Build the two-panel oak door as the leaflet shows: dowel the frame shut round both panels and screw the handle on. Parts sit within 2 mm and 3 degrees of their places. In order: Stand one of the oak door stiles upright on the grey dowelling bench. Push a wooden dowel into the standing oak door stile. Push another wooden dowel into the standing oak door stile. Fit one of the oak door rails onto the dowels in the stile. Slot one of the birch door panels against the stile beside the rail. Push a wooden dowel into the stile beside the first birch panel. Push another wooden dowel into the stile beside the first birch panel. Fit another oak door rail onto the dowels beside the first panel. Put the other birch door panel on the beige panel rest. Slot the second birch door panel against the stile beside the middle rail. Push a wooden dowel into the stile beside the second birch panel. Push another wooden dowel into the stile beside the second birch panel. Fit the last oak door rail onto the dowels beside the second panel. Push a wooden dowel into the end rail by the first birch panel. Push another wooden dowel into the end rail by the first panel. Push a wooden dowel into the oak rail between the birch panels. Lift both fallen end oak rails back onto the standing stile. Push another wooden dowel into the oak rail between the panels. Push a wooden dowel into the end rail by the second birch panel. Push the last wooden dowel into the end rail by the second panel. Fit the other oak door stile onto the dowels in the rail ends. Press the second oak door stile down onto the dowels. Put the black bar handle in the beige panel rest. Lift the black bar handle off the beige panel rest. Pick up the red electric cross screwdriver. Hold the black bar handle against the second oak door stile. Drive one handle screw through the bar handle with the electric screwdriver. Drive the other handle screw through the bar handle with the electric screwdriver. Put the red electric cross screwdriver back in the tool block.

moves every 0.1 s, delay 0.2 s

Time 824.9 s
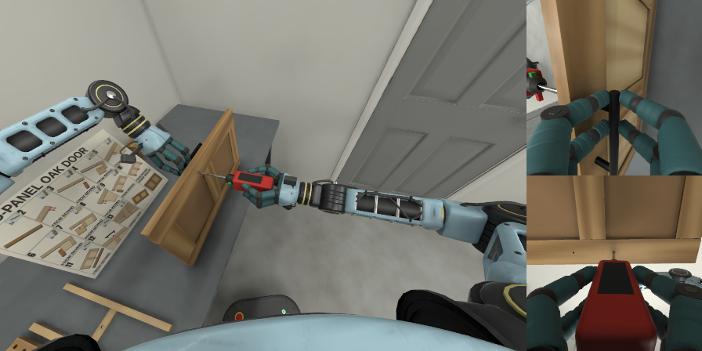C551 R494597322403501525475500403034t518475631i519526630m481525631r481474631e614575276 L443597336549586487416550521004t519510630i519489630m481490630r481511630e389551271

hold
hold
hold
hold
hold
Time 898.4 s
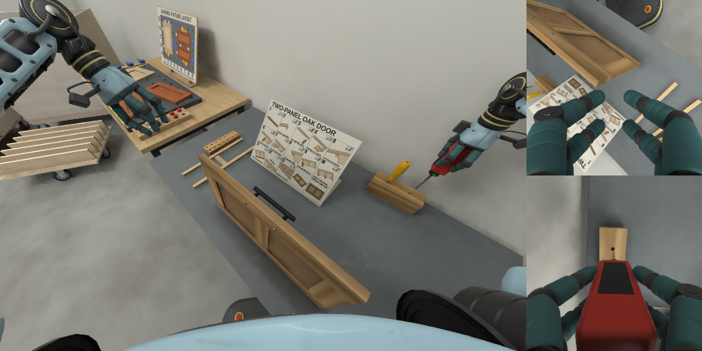C551 R649602345499600499438499422034t518475631i519526630m481525631r481474630e620544274 L433567346548587488416550522018t519517631i519483631m481482631r481517631e397540279

Ri502458476m502460479r502543474
Ri502458476m502460479r502543474
Ri502458476m502460479r502543474
Ri502458476m502460479r502543474
Ri502458476m502460479r502543474
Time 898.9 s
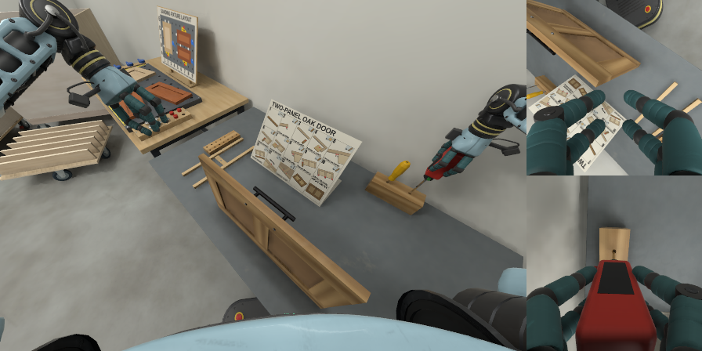C551 R649607345499600499438499422034t518475631i519526630m481525631r481474630e619545274 L433567346548587488416550522018t519517631i519483631m481482631r481517631e397540279

Ri502458476m502460479r502543474
Ri502458476m502460479r502543474
R497497498i502458476m502460479r502543474
Ri502458476m502460479r502543474
Ri502458476m502460479r502543474
Ri502458476m502460479r502543474
Ri502458476m502460479r502543474
Ri502458476m502460479r502543474
Ri502458476m502460479r502543474
R499499498i502458476m502460479r502543474
R500502497i502458476m502460479r502543474
R500506497i502458476m502460479r502543474
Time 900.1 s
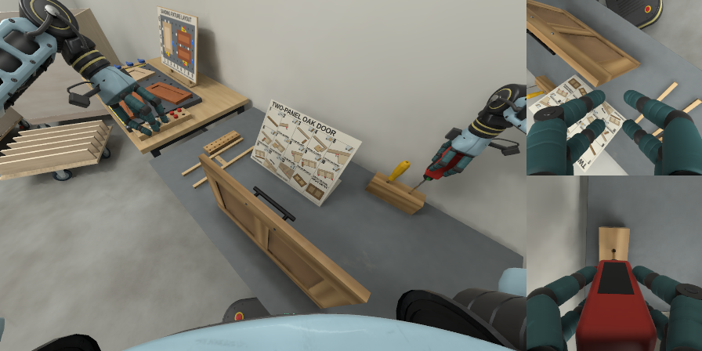C551 R649607345499600499438499422034t518475631i519526630m481525631r481474630e620545274 L433567346548587488416550522018t519517631i519483631m481482631r481517631e397540279

R500508498i502458476m502460479r502543474
R499507498i502458476m502460479r502543474
Ri502458476m502460479r502543474
Ri502458476m502460479r502543474
Ri502458476m502460479r502543474
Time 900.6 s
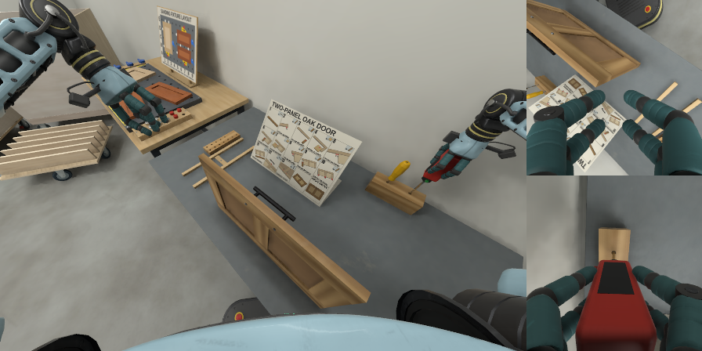C551 R649610345499600499438499422034t518475631i519526630m481525631r481474630e620546274 L433567346548587488416550522018t519517631i519483631m481482631r481517631e397540279

Ri502458476m502460479r502543474
Ri502458476m502460479r502543474
R499500498i502458476m502460479r502543474
R499510498i502458476m502460479r502543474
R499521498i502458476m502460479r502543474
R499530498i502458476m502460479r502543474
R499531499i502458476m502460479r502543474e493508510
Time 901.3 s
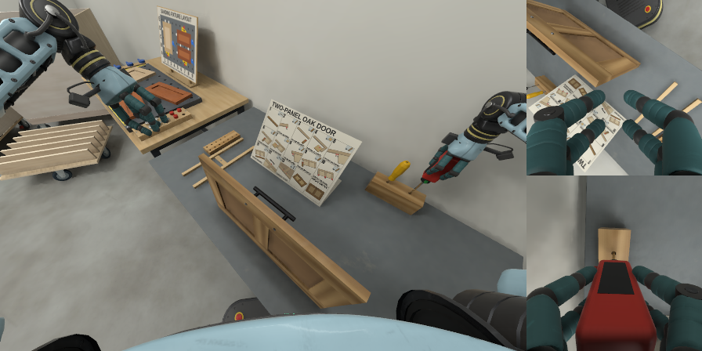C551 R649611345499600499438499422034t518475631i519526630m481525631r481474630e620547274 L433567346548587488416550522018t519517631i519483631m481482631r481517631e397540279

R498525499i502458476m502460479r502543474
R498516498i502458476m502460479r502543474
R498507498i502458476m502460479r502543474
Ri502458476m502460479r502543474
Ri502458476m502460479r502543474
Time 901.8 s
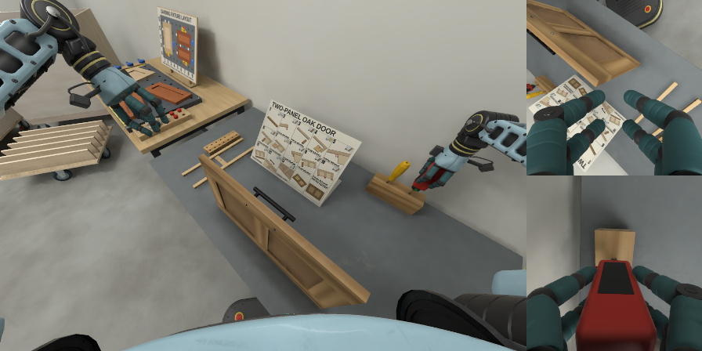C551 R649624344499600499438499422034t518475631i519526630m481525631r481474630e618551277 L433567346548587488416550522018t519517631i519483631m481482631r481517631e397540279

R499498499i502458476m502460479r502543474
Ri502458476m502460479r502543474
Ri502458476m502460479r502543474
Rt500525490i502460478m502461480r502541476
R499498498t500512497i501479493m501480494r501522492
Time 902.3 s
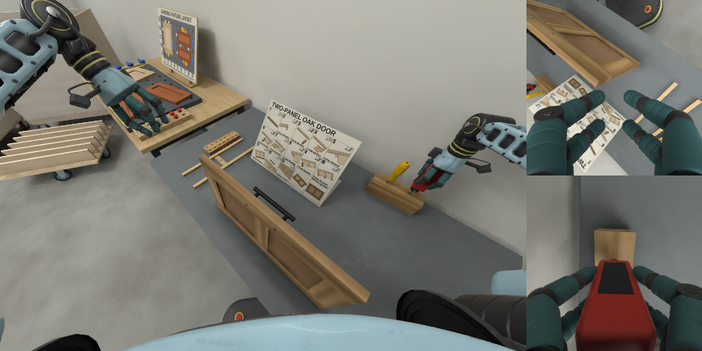C551 R649625345499600499438499422034t518475631i519526630m481525631r481474630e618551277 L433567346548587488416550522018t519517631i519483631m481482631r481517631e397540279

Rt500499500i500501500m500501500r500499500
Rt500497500i500502500m500502500r500498500
Rt500496500i500504500m500504500r500496500
Rt500488500i500511500m500512500r500489500
Ri500512500m500512499r500488500
Ri500506501m500508500r500493501
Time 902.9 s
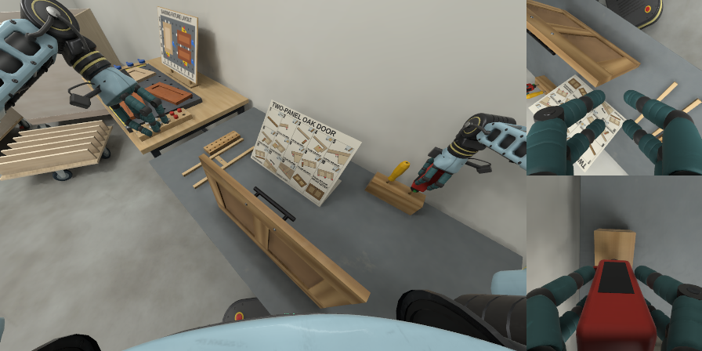C551 R650625345499600499438499422041t519472631i519529630m481528631r481471630e618551277 L433567346548587488416550522018t519517631i519483631m481482631r481517631e397540279

Rt500498500
hold
Rr500501500
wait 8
R498491499
R498477499
R499465498
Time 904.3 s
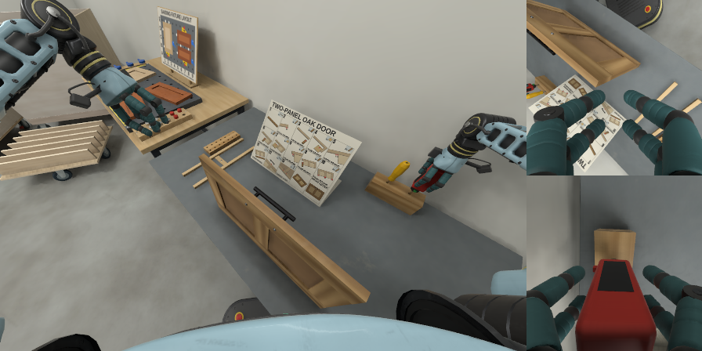C551 R650625345500600499438499422059t519462631i519538631m481538631r481462631e618551277 L433567346548587488416550522018t519517631i519483631m481482631r481517631e397540279

R499459498
R499458497
R498457498
R499452499
R499445499
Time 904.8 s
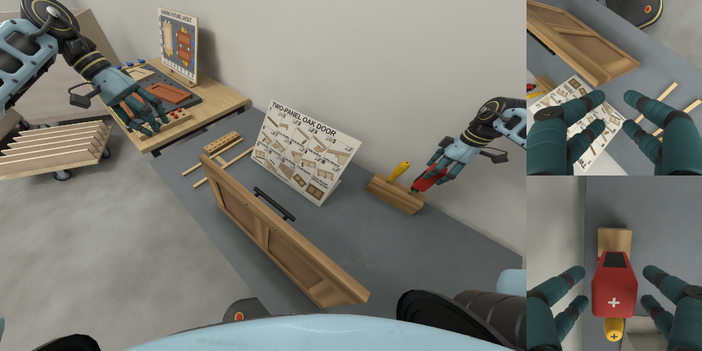C551 R649610345500600499438499422059t519462631i519538631m481538631r481462631e620546274 L433567346548587488416550522018t519517631i519483631m481482631r481517631e397540279

R499452498
R498469498
hold
R499496499
hold
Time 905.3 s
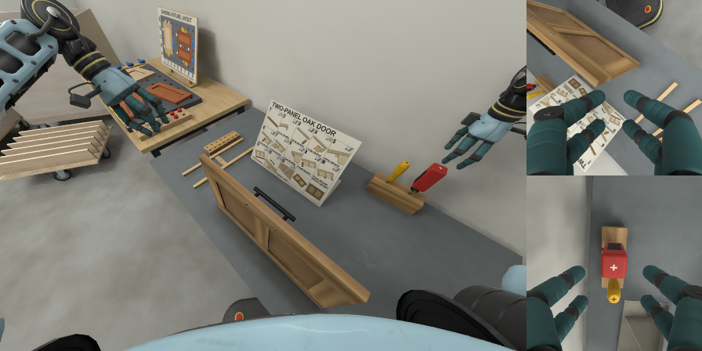C551 R650593345500600499438499422059t519462631i519538631m481538631r481462631e620542274 L434567346548587488416550522018t519517631i519483631m481482631r481517631e397540279

hold
R486485487t500493500i500507500m500507500r500493500 Lt500507500i500493500m500493500r500507500
R473472476t500481500i500519500m500519500r500481500 Lt500519500i500481500m500482500r500519500
R462466465t500473500i500526500m500526500r500474500 Lt500529500i500470500m500471500r500530500
R457469460i500522500m500522500r500478500 Lt500535500i500463500m500464500r500537500
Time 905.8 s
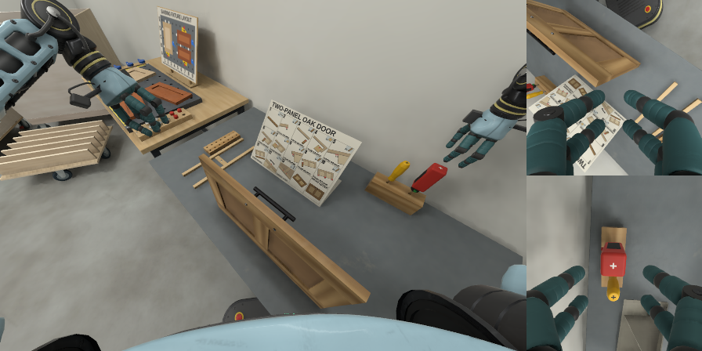C551 R649592344499600499438499422062t519461631i519539631m481539631r481461631e620541273 L433567346548587488416550522021t519519631i519482631m481481631r481518631e397540279

R453476457i500513499r500487499 Lt500529500i500468499m500468499r500531500
R454481458m500505499 Li500478499m500478499r500522499
R466488469 Lt500509499
Lm500495499
R493498493
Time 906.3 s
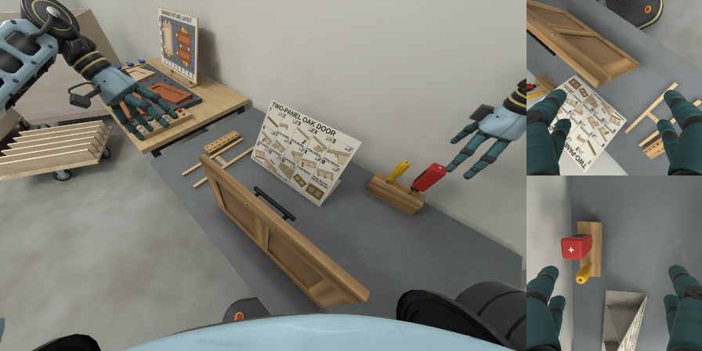C551 R631580329501600500438501422111t519434631i519565631m481566632r481434631e627547256 L433567346548587488416550522107t519562632i519439632m481439632r481561632e397540280

hold
R499500499499500500500
hold
R499499498
hold
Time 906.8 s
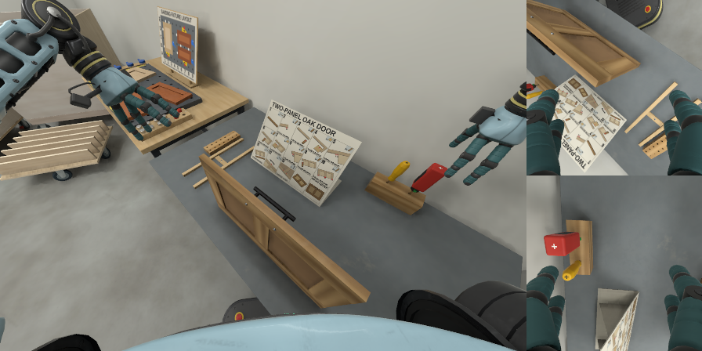C551 R627579325500600499438499422111t519434631i519566631m481566631r481434631e628549253 L433567346548587488416550522111t519566631i519434631m481434631r481566631e397540280

hold
hold
hold
hold
R499499499
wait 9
R500500499
hold
hold
R499499499
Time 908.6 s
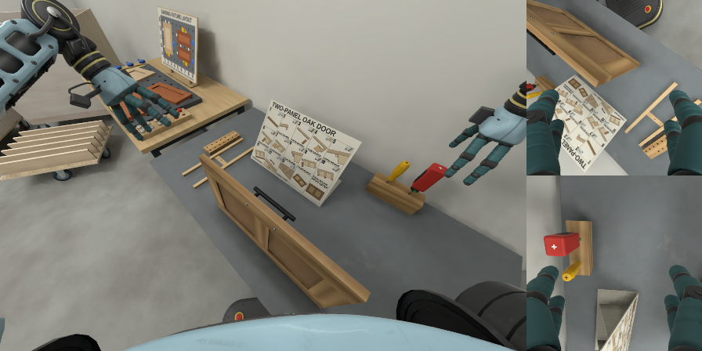C551 R627579325500600499438499422111t519434631i519566631m481566631r481434631e628549253 L433567346548587488416550522111t519566631i519434631m481434631r481566631e397540280

hold
hold
hold
hold
hold
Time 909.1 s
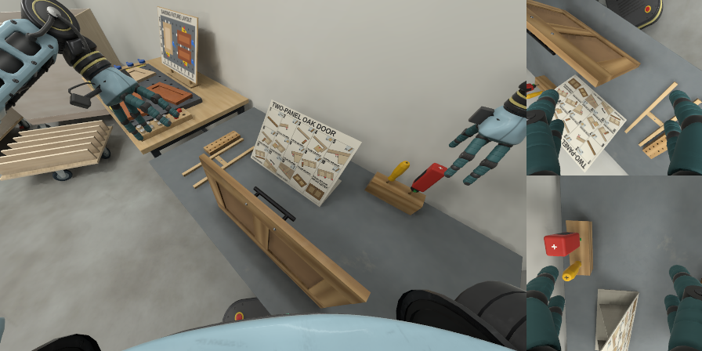C551 R627579325500600499438499422111t519434631i519566631m481566631r481434631e628549253 L433567346548587488416550522111t519566631i519434631m481434631r481566631e397540280

hold
hold
